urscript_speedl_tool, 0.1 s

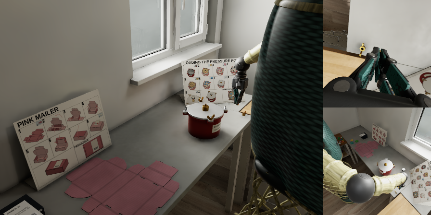R 464 718 1575, 0 100 0, -78 0 62, 3. Base. Camera 810, 0 44 90, 100 0 0

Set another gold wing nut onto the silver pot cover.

speedl(in_tool([0.195, -0.026, -0.130, 0.00, 0.00, 0.00]), a=5)
rq_move(255)
set_base([0.000, 0.000, 0.00])
